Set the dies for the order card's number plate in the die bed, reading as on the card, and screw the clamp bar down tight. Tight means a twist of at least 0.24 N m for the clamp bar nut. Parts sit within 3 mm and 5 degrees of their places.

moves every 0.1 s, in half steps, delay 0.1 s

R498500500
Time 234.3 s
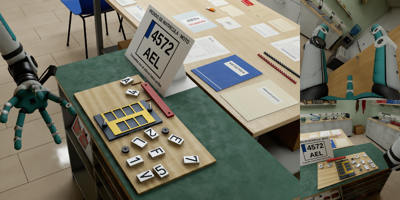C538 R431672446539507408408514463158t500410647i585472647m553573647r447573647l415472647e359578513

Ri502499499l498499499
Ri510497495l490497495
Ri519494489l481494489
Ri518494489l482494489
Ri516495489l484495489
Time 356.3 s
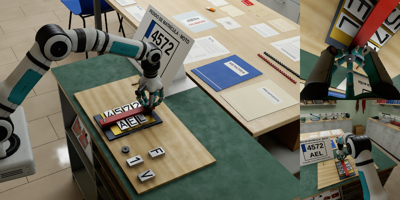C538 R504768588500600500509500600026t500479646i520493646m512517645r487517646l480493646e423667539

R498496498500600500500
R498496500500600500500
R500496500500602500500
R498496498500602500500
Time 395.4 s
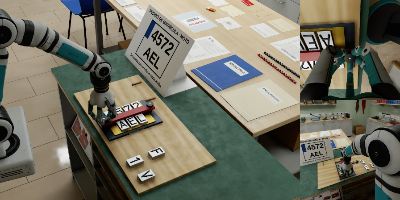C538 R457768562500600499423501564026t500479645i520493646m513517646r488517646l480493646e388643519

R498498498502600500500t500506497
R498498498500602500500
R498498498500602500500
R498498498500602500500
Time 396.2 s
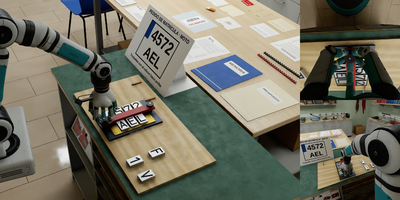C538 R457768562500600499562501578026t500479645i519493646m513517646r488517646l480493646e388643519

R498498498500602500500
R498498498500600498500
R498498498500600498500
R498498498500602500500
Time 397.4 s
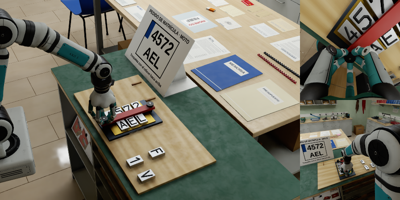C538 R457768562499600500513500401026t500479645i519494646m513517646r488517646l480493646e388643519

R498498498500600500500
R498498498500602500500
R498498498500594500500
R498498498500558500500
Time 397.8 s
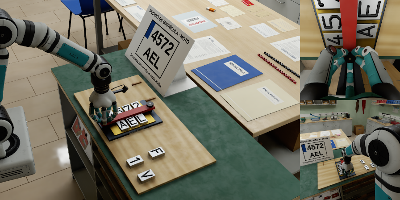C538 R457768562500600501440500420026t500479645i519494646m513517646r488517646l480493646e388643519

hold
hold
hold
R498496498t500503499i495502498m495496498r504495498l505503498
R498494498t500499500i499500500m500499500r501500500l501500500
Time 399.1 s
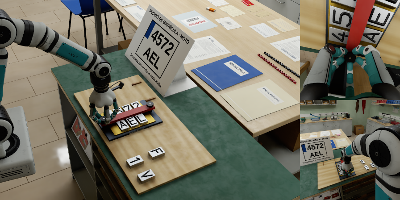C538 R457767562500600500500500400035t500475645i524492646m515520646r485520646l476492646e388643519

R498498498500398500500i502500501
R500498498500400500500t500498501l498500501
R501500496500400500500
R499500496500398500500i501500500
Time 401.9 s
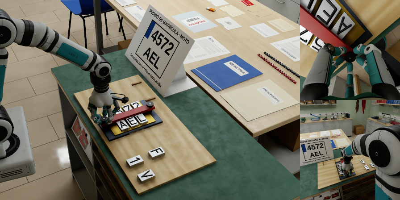C538 R457767562501600500405501468039t500473646i526492646m516522646r484523646l473492647e387643519

R498500498t500501500i499500500m500499500r500499500l502500500
R498502498t500504500i496501500m498497500r502496500l505501500
Rr502497500
Rt500504500i496501500m498497500r503497500l505502500
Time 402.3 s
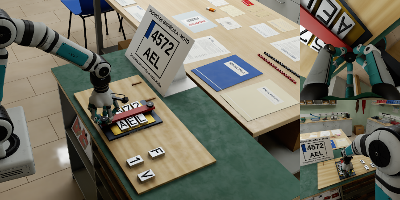C538 R457768562501600500405501469034t500476646i524492647m515520646r485520646l477492647e388643519

Rt500504500i495501500m498497500r503497500l505502500
R498498498500508500500t500504500i495502500m498497500r503497500
R498498498500544500500t500499500i500501500m497497500r503496500l501500499
R498500498502580500500t500502498i496502497m498498498r502497498l505501497
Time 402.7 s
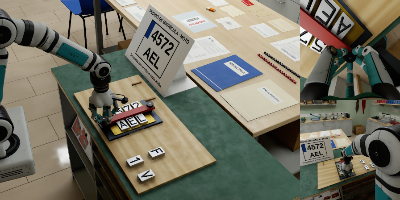C538 R457767562501600500401501483028t500478647i522493648m513518647r487518647l479494647e388643519

R499500496502598500500t500506497i491503495m495494496r504494496l510502495
R501498496500602500500t500509496i487505493m493492494r505491494l514503493
R498498498500600500500m494492495
R498498498500600500500
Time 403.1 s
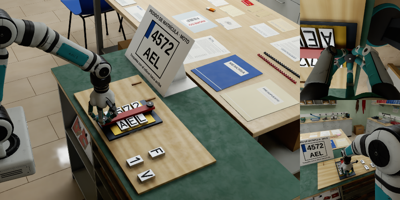C538 R457768562500600500412500547026t500479646i521493646m512517645r488517646l480495646e388643519

R498496498500602500500
R498496498500602500500l513502494
R498496498500600500500
R498496498500600500500
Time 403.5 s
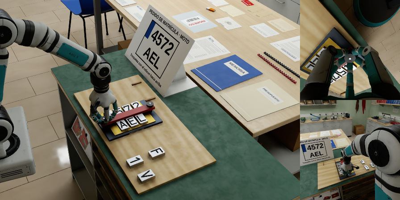C538 R457768562500600499480501598026t500479646i521493646m512516645r488517646l480495646e388643519

R498496498500602500500
R498496498502602500500i488504494r506492495l514501493
R498496498502602500500
R498496498500602500500
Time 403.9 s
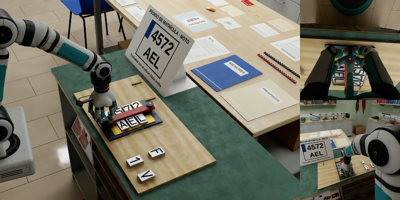C538 R457768562500600500555500584026t500479646i521493646m512517645r488517646l480494646e388643519

R498496498500600500500
R498496498500600500500
R498496498500602500500
R498496498500602500500
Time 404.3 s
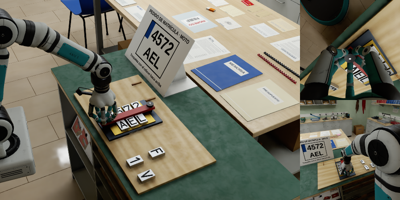C538 R457768562499600499598501521026t500479646i521493646m512517645r488517646l480494646e388643519

R498496498500600498500
R498496498500600498500l514500493
R498496498502602500500
R498496498502602500500
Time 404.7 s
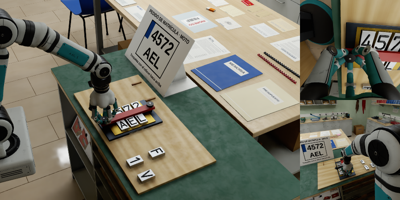C538 R457768562500600500589500455026t500479646i521493646m512517645r488517646l480494646e388643519

R498496498500602500500
R498496498500600500500
R498496498500600500500
R498496498500602500500
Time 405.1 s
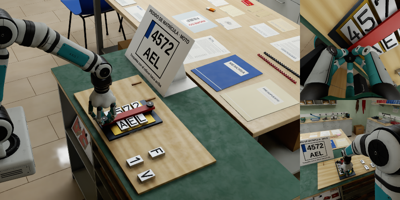C538 R457768562499600500523500403026t500479646i521493646m512516645r488517646l480494646e388643519

R498496498500602500500
R498496498500600498500
R498496498500600498500
R498496498500594500500m494493496r505492495l514499494
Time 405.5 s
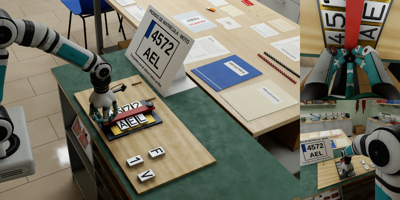C538 R457768562500600501448501415026t500479646i521493646m512516645r488517646l480494646e388643519

R498496498500558500500
R498496498500520500500
hold
hold
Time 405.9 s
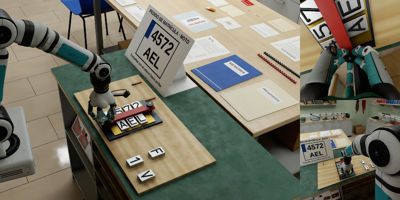C538 R457768562500600500428501431026t500479646i521493646m512517646r488517645l481493647e388643519

hold
hold
R498494498
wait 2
R498492498t500504498i494502497m497496498r503496498l507500497
R498490498t500499500i499500500m500499500r500499500l501500500
Ri501500500m500501500r500501500l499500500
R500492498500494500500m500501500r500501500
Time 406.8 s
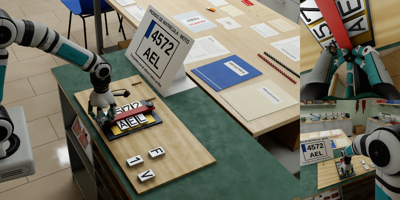C538 R457767562500600500428500431028t500478646i522493647m513517646r487517646l480493647e387643519

R500496498500458500500t500500499i500500499m500501499r500501499l499500499
R498498498500418500500t500499499i501500499m501501499r499501499l499499499
R498498498500402500500t500495500i504499500m503503499r498503499l496498500
R499498496500400500500m503503500r498503500
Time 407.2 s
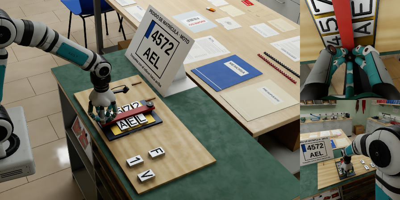C538 R457767562500600500462500407031t500477646i523493646m513519646r486518645l478493646e387643519

R499500496500398500500t500497500i502499500r499502500
R498500498500398500500t500499500i501499500r499501501l497500500
R498498498500400500500m501501501r500501501
R500498498500400500500t500499501r499501501
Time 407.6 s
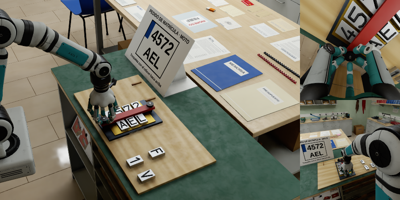C538 R457767562500600500529500404037t500473646i525492646m516522646r484521645l475491647e387643519

R500498498500398500500
R498498498500398500500i501500500r500501500
R498498498500400500500
R498498498500400502500
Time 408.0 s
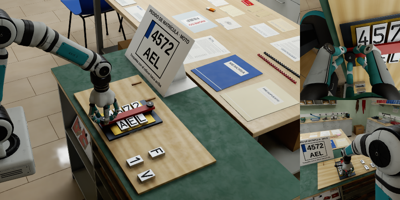C538 R457767562500600500592500461040t500472647i526491646m517523646r484522646l473492647e387643519

R500498498500400502500
R500498498500400500500
R499498496502398500500
R498498498502398500500
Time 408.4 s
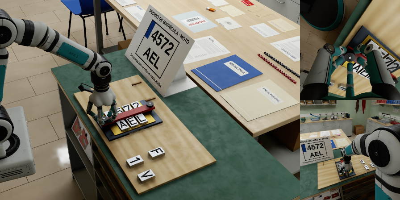C538 R457767562500600499593500537040t500472647i527491646m517523646r484522646l473492647e388643519

R498498498500400500500
R498498498500400500500
R498498498500398500500
R500498498500398500500
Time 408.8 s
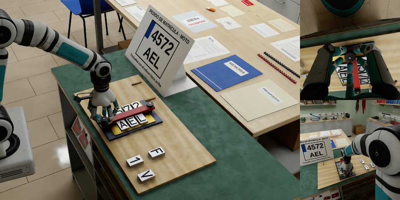C538 R457767562500600500549500587040t500472647i527491646m517523646r484523646l473492647e388643519

R498498498500400500500
R498500498500400500500
R498498498500398500500
R501498496500398500500
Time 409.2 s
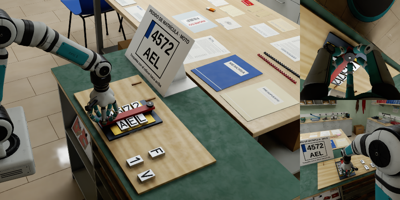C538 R457767562500600499464501593040t500472647i527491646m517523646r484523646l473492647e388643519

R501498496502400500500
R498498498502400500500
R498498498500400498500
R498498498500398498500
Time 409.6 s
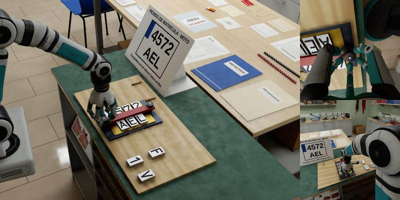C538 R457767562500600500409500541040t500472647i527491646m517523646r484523646l473492647e387643519

R498498498500398500500
R498500498500406500500
R498500498500442500500
hold
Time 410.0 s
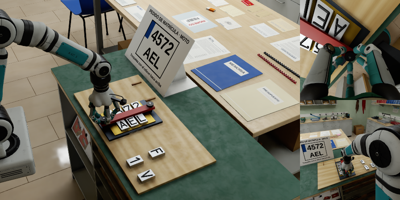C538 R457767562500600500404500472040t500472647i527491646m517523646r484523646l473492647e387643519

hold
hold
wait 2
R501500496
hold
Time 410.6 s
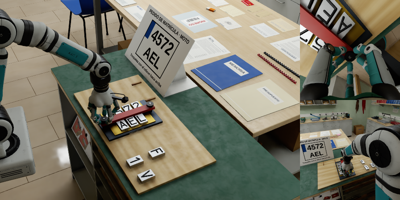C538 R457767562500600500405500469040t500472647i527491646m517523646r484523646l473492647e387643519

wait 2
R498500500t500504500i497501500m498497500r501498500l504501500
Rt500505500i496501500m497496500r502496500l505501500
R498500498t500505500m497496500l505501500
Rt500505500i496502500m497496500r503496500l505502500
